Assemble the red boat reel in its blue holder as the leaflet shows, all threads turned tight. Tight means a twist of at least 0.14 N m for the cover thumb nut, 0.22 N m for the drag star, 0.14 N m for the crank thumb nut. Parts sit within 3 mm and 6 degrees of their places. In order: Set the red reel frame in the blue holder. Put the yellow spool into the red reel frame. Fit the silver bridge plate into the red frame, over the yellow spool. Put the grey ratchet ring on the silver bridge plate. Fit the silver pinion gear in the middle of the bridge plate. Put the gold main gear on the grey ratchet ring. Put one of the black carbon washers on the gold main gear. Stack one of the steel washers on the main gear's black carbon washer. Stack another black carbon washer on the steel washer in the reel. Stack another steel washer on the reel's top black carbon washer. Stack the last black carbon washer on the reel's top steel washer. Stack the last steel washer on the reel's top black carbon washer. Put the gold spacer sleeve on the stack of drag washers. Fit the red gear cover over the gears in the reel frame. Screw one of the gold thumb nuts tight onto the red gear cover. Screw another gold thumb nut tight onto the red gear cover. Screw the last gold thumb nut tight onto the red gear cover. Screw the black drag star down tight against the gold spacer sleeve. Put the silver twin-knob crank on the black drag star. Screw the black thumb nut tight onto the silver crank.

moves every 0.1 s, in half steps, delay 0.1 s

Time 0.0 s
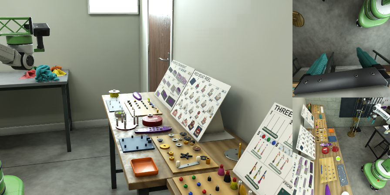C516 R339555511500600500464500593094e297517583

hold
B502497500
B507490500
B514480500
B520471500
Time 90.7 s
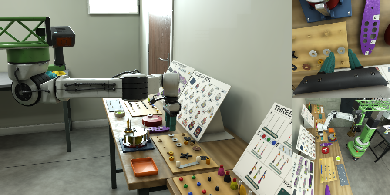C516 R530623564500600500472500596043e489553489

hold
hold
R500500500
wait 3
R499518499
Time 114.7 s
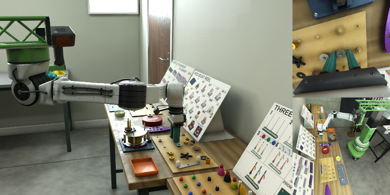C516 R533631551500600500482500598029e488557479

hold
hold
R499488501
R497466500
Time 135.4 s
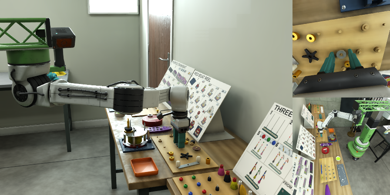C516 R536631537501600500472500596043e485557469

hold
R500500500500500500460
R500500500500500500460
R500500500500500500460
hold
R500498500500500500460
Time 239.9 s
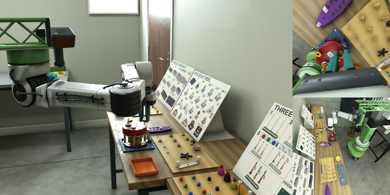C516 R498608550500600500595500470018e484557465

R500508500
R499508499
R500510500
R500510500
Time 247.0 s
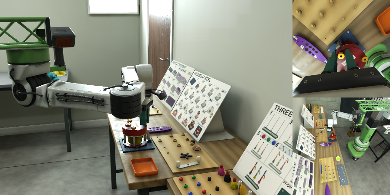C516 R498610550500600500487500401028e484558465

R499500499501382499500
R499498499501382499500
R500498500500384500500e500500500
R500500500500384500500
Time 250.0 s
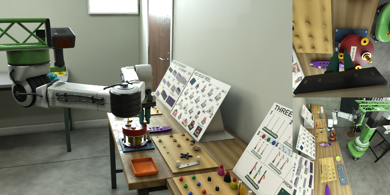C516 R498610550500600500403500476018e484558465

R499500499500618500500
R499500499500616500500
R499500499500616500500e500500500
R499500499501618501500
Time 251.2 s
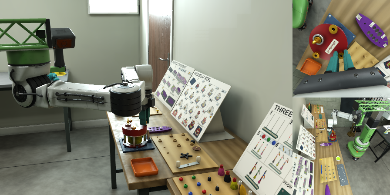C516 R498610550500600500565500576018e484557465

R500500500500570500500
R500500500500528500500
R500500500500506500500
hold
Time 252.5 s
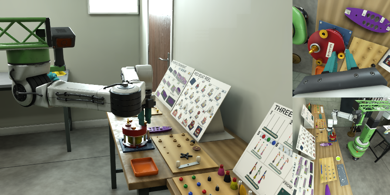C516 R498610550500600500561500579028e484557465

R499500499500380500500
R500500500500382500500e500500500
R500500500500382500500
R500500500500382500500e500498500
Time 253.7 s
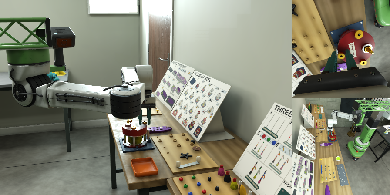C516 R498610550500600500405500469028e484558465

R497500500500382500500e500502500
R499500499500382500500
R500498500500382500500e500494497
R500498500500382500500
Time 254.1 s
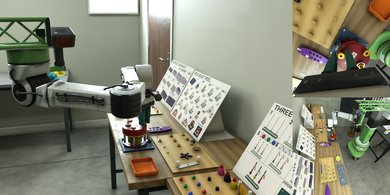C516 R497611550500600500461500408028e484558465

R500498500500382500500
R500500500500388500500e500500500
R500500500500428500500
R500500500500472500500
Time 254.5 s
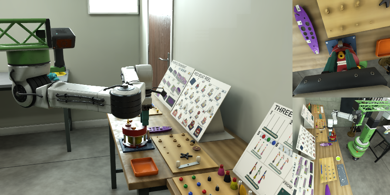C516 R498610550500600500538500408028e484558465

hold
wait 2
R500498500500500500471
R500498500500502500500
hold
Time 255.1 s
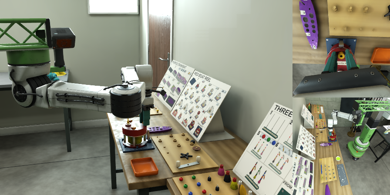C516 R498610550500600500543500410028e484558465

R499500499500504500500
R499500499500506500500
R499500499500514500500
R499500499500552500500
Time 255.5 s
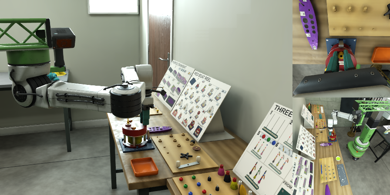C516 R498610550500600500540500408018e484558465

R499500499500592500500
R500500500500614500500e500498500
R500500500500618500500
R500500500500620500500e500496500
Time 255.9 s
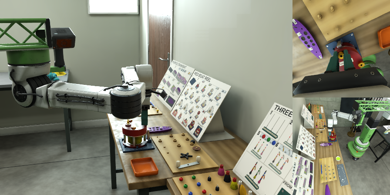C516 R498610550500600500477500403018e484558465

R499500499500618500500
R499500499500618500500
R500500500500618500500e500496500
R500500500500618500500
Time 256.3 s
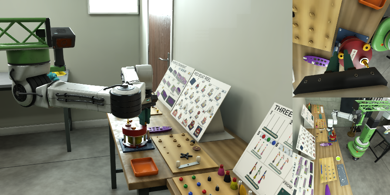C516 R498610550500600500417500444018e484558465

R500500500500618500500
R500500500500618500500e500498500
R500500500500618500500
R500500500500618500500
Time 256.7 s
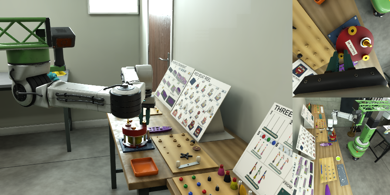C516 R498610550500600500406500535018e484558465

R500500500500618500500e500496500
R500500500500618500500
R500500500500618500500
R500500500500618500500e500500500
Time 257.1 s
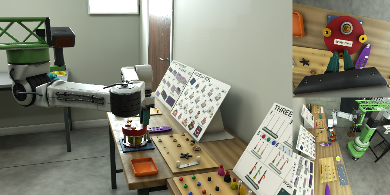C516 R497611550500600500464500593018e484558465

R500500500500618500500
R500500500500618500500
R500500500500620500500e500496497
R500500500500620500500
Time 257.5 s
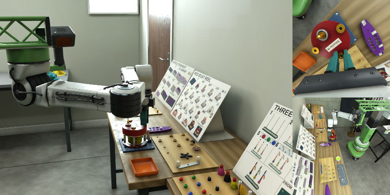C516 R497611550500600500546500589018e484557465

R500500500500610500500
R500500500500570500500
R500500500500528500500
hold
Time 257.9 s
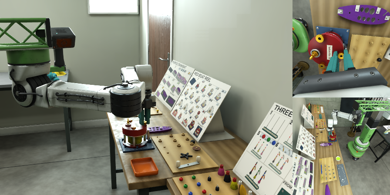C516 R498611550500600500590500544018e484558465

hold
R500500500500498500510
R500500500500496500500
R500500500500494500500e500496500
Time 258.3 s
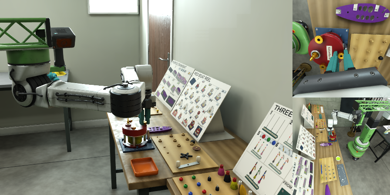C516 R498611550500600500589500545022e484558465

R499500499500484500500e500492500
R499500499500446500500
R500500500500408500500
R500498500500388500500e500498500
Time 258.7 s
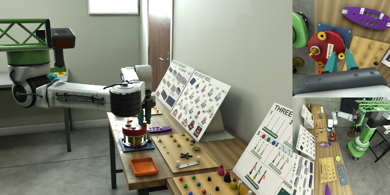C516 R497611550500600500568500573028e484558465

R500498500500382500500
R500498500500382500500
R500500500500382500500e500500500
R500500500500382500500
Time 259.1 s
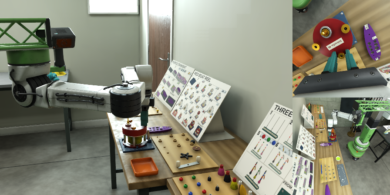C516 R498611550500600500491500600028e484557465

R500500500500382500500
R500500500500382500500e500500500
R500498500500382500500
R499498499500382500500
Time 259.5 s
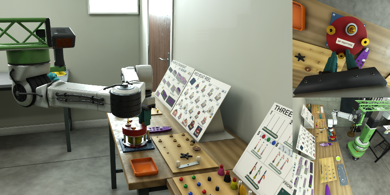C516 R498611550500600500419500559028e484557465

R500500500500382500500e500502500
R500500500500382500500
R500500500499382499500
R500500500500380500500e500498497
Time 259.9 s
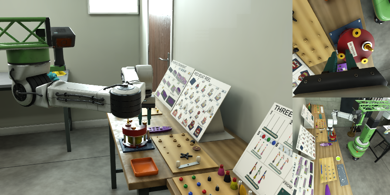C516 R498611550500600500401500489028e484558465

R500498500500380500500
R500498500500382500500
R499498501501382499500e500500503
R499500499500382500500
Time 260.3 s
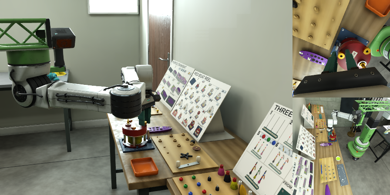C516 R498611550500600500452500412028e484558465

R500500497500382500500
R500500500500382500500e500502500
R500498500500390500500
R500498500500428500500
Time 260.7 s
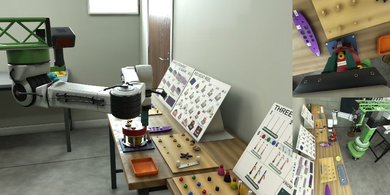C516 R498611550500600500523500403028e484559465

R500500500
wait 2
R500500500500500500471
R500500500500502500500
hold
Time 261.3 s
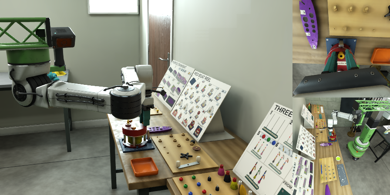C516 R498611550500600500544500410028e484559465

R500498500500504500500
R499498499500506500500
R499498499500516500500e500492500
R499500499500554500500
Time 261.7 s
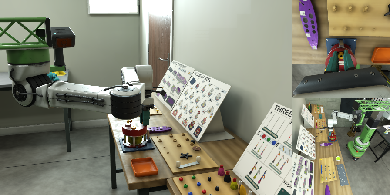C516 R498611550500600500540500408019e484559465

R499500499500596500500
R499500499500620500500e500494500
R500500500500624500500
R500500500500624500500
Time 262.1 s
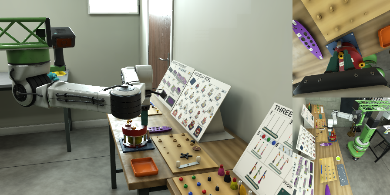C516 R498611550500600500474500404018e484558465

R500500500500624500500
R500500500500624500500e500496500
R500500500500624500500
R500500500500624500500
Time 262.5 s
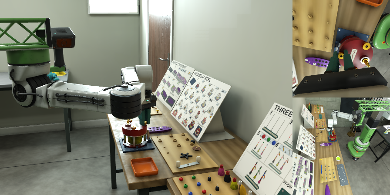C516 R498611550500600500409500459018e484558465

R500500500500624500500e500500500
R500500500500624500500
R500500500500624500500e500496500
R500500500500624500500
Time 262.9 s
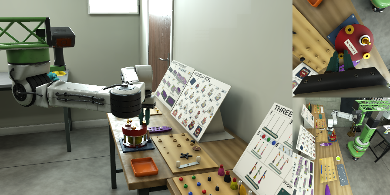C516 R497611550500600500411500545018e484558465

R500500500500620500500e500496497
R500498500500602500500
R500498500500580500500
R500498500500556500500
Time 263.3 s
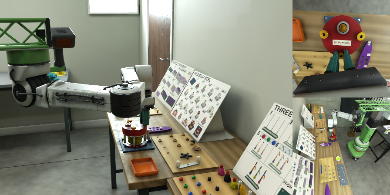C516 R497611550500600500469500595018e484558465

R500498500500538500500
R500498500500530500500
R500498500500528500500
R500498500500522500500e500494500
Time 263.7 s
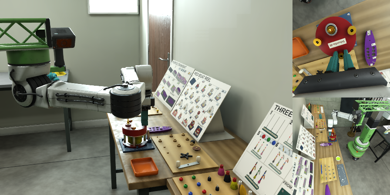C516 R497611550500600500496500600018e484558465

R500498500500514500500
R501498499500510500500
R501498499500512500500
R500498500500512500500
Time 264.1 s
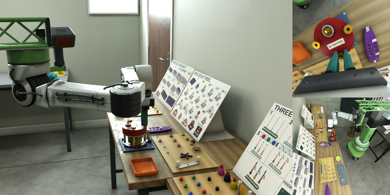C516 R497611550500600500505500600018e484557465

R500498500500510500500
R500498500500510500500
R500500500500498500500
hold
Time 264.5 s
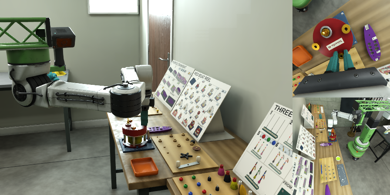C516 R497611550500600500512500599018e484558465

hold
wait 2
R500500500500498500540
R500498500500498500540
R500498500500500500540
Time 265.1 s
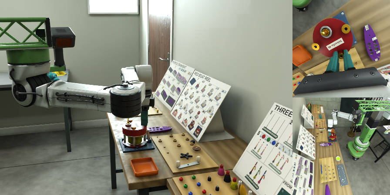C516 R498611550500600500509500600018e484558465

R500498500500500500540
R499500499500498500538
hold
R500500500500500500500
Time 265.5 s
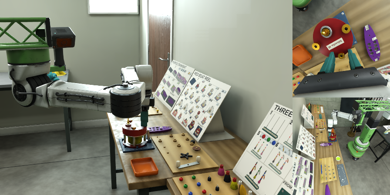C516 R497611550500600500509500600046e484558465

hold
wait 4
R499498499
hold
R500486500
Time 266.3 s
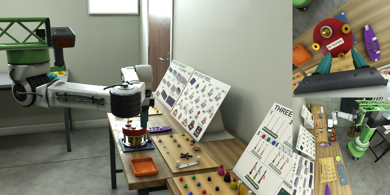C516 R497611550500600500509500600062e484558465

R500468500500498500500
R512460490500484500500
R530466473500464500500
R552482458500440500500
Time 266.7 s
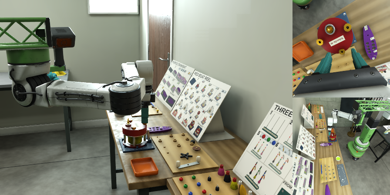C516 R500604547500600500497500600062e483555463

R567500445500422500500e487504467
R575514436500410500500e484508464
R578524433499406499500
R576530434499404499500
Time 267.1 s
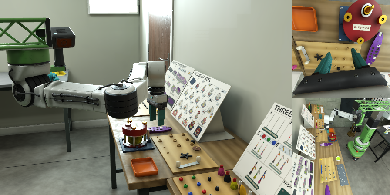C516 R515606535500600500440500580062e480557457

R578536433500404500500e488520478
R579540434500404500500e491512483
R578548436499408499500
R572554439500410497500
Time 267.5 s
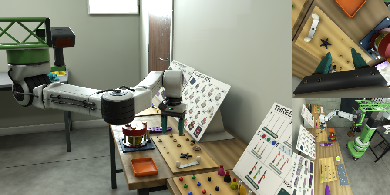C516 R531615521499600500403499525062e479561454

R559550451500428497500
R540546466499450499500
R522534482499472499500e500506503
R510522492500488500500e499504501
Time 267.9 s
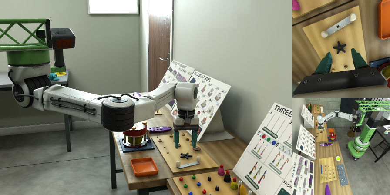C516 R540624514500600500401500486062e478565454

R504510498501496499500
hold
hold
hold
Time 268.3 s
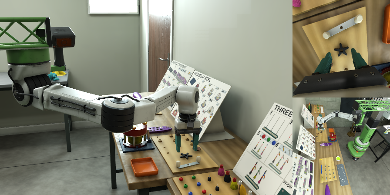C516 R541626513500600500401500484062e478565454

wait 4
R499498501
hold
hold
hold
R499518499
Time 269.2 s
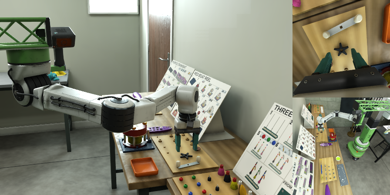C516 R541626514500600500401500484062e478565454

R497534497
R497536497500502500500
R499526499
R500514500
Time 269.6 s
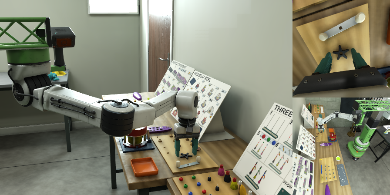C516 R541632513500600500401500485062e478569454

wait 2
R500500500500500500460
R500500500500500500460
R500500500500500500460
hold
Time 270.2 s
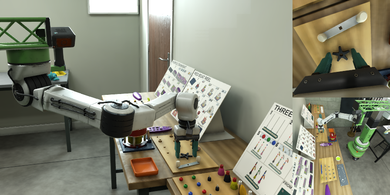C516 R541633513500600500401500485058e478570454

R500498500500500500460
R500498500500500500490
R500494500500500500490
R497476500500498500490
